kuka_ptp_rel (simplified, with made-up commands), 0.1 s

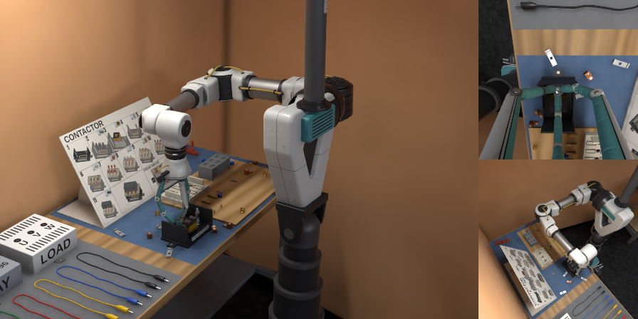R joints 88 4 -92 104 -95 88 -56, 326 149 890, -1 1 -100, 91 -41 -1, 10, tips 0 -11 199, 9 6 199, -11 6 199. Torso joints 335. Base. Camera -804 1457 1886, 52 -74 -42, -81 -58 2

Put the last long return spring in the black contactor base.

GRIP(9.7)
SET_thumb({thumb_x 0.0, thumb_y -2.0, thumb_z 1.0})
SET_index({index_x 3.0, index_y 1.0, index_z 1.0})
SET_middle({middle_x -3.0, middle_y 1.1, middle_z 1.0})
